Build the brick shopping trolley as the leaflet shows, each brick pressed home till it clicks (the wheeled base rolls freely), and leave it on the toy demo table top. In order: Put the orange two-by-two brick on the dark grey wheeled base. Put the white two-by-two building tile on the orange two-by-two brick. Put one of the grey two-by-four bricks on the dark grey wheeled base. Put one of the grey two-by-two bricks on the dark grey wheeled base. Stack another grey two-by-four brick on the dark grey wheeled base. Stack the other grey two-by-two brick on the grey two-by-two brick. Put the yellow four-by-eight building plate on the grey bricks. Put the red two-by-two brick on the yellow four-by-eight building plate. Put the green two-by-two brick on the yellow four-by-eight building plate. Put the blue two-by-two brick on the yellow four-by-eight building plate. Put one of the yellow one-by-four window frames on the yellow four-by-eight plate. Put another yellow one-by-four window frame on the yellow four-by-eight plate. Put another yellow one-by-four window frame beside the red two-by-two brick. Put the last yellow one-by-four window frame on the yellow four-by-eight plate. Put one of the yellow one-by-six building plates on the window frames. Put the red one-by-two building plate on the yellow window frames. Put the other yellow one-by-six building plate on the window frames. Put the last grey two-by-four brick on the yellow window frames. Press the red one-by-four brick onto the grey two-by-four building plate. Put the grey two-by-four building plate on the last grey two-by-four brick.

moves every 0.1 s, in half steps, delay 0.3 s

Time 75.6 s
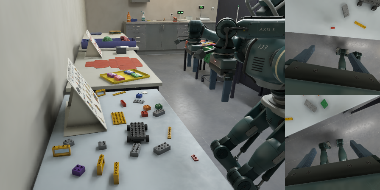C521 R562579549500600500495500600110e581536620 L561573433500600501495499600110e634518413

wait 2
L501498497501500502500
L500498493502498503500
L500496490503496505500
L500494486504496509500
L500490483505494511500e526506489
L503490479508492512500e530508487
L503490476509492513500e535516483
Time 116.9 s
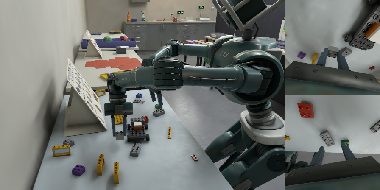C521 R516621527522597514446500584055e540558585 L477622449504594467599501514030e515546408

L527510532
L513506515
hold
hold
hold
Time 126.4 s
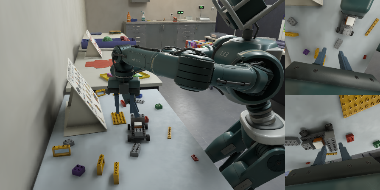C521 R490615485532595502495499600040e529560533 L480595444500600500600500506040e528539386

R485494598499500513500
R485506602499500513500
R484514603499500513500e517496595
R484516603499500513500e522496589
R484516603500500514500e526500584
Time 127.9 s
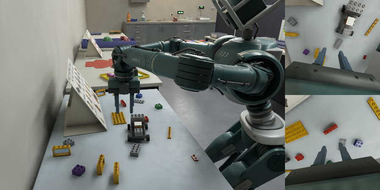C521 R479613558501600500495500600040e545555592 L480595444500600500600500506040e528539386

hold
R500500500
hold
B500499500
B501494500
B503487499
B505479498
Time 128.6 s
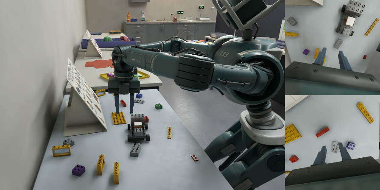C521 R478613566500600500495500600040e547555595 L480595444500600500600500506040e528539386

B506476498
B506478499
B504485499
hold
hold
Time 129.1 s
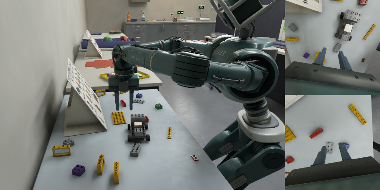C521 R478613574500600500495500600040e547555603 L479595452500600500600500505040e527539394

hold
hold
hold
hold
L487502495500498500500
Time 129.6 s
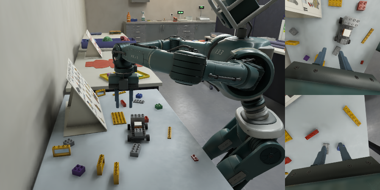C521 R477613578500600500495500600040e547555607 L479595456500600500600500505040e527539398

L473506489500490500514
L462512483497464499500
L455518480494436499500
L458522481493420497500
L464520483493414497500e483498529
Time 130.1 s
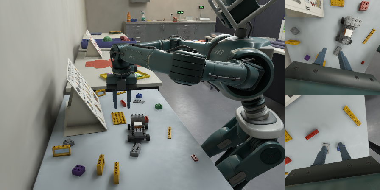C521 R477613578500600500495500600040e547555607 L476596455500600500600500508044e526539399

L467518484495412496500
L468518485497410495500
L469520487495410493500
L470520489497412492500e484508530
L470522489498414494500
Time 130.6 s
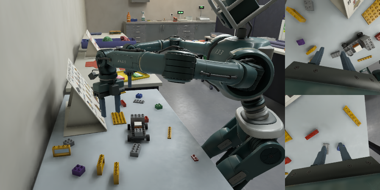C521 R477613578500600500495500600040e547555607 L465601450505600495570500571054e521540406

L470522489500412493500
L472524490503412493500
L470524491503410493500
L468526493503410493500e490518521
L467526498504410495500
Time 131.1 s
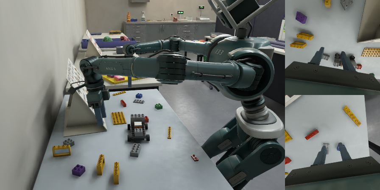C521 R477613578500600500495500600040e547555607 L457607447514599501494500600054e517545413

L466526499507410495500
L464526500507410495500
L462524504507410495500
L460522508508408497500
L456520511510408500500e502504496
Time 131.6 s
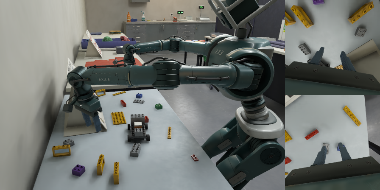C521 R477613578500600500495500600040e547555607 L449614446513598517422500562054e514551418

L456520511508408502500e502502492
L455518512507406503500e504498492
L455520512507408503500
L450518515508414504500
L446520517506424505500
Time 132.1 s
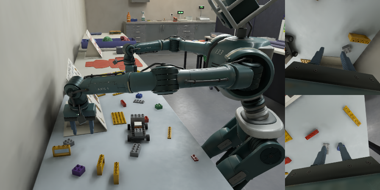C521 R477613578500600500495500600040e547555607 L438620448495596528402500482054e514555419

L452516516502452503500
L466512514501480502500
L483506507
hold
hold
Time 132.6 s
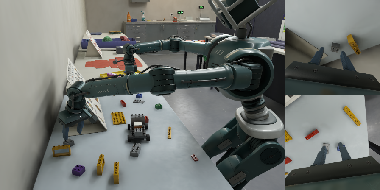C521 R477613578500600500495500600040e547555607 L426624451474594522435500424054e512558426

L500500500
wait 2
L498498497507500510500
L495496496515500519494
L495500493519500521500
L495508496516500520500
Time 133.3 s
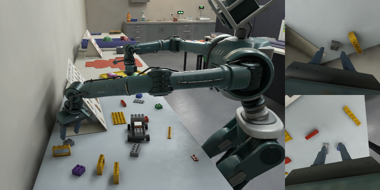C521 R477613578500600500495500600040e547555607 L423626452473594521438500421054e511560431

L496508498511500512500
hold
hold
hold
hold
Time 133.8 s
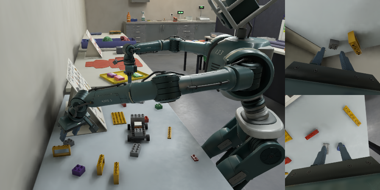C521 R477613578500600500495500600040e547555607 L421626451459585533438500421048e515560416

L500514500
L500526500500500500493
L500534500
L500530500
L500518500
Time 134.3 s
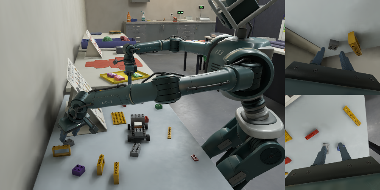C521 R477613578500600500495500600040e547555607 L421628451459585533438500421048e515561416

L500506500
hold
L500500500500500500460
L500500500
hold
hold
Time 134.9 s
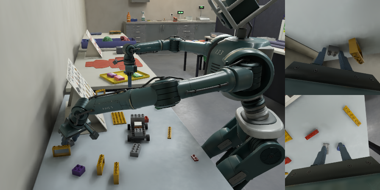C521 R477613578500600500495500600040e547555607 L421633451458585533438500421041e515564417

hold
hold
R499488496 L502486499e499486496
R498476489500504500540 L504472499e502472489
R495476467499512498540 L520452501498504501500
R489490445501526497540 L542446505500512500500
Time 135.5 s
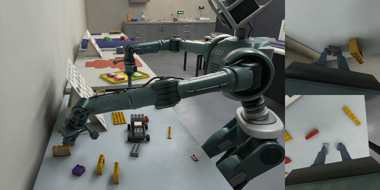C521 R477613578500600500495500600040e547555607 L421633451458585533438500421030e515564417

R486508423500546493535 L569450509500524500500
R483522408499566491500 L588460512499534498500
R483532400497574492500 L599472514499538498500
R480534397497576492500 L607480514500542500500e545480438
R480532397494576492500 L607486514502542499500
